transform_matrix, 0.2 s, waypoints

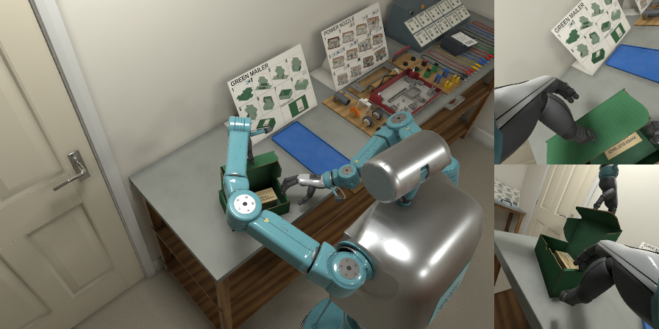R 446 -9 76, 26 48 -84, 82 36 45, 60, tips 15 9 125, 21 84 125, 4 85 125. L 614 65 233, -26 -9 -96, -91 37 21, 74, tips 15 -3 124, 21 -90 125, 4 -92 125. Base. Camera -95 739 1336, 47 -44 -76, -69 -73 0
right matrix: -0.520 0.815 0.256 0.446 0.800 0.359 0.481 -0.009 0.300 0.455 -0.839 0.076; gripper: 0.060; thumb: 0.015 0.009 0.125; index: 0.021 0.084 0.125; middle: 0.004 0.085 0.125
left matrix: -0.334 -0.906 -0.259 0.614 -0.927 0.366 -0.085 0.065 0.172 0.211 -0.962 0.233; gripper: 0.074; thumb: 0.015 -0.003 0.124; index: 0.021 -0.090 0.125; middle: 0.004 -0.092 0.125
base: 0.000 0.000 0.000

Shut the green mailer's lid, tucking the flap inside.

right matrix: -0.504 0.833 0.227 0.444 0.806 0.359 0.470 -0.013 0.310 0.420 -0.853 0.069; gripper: 0.046; middle: 0.002 0.074 0.125
left matrix: -0.324 -0.904 -0.279 0.594 -0.931 0.357 -0.075 0.074 0.168 0.235 -0.957 0.213; gripper: 0.044; thumb: 0.016 -0.027 0.123; index: 0.021 -0.075 0.125; middle: 0.004 -0.084 0.124
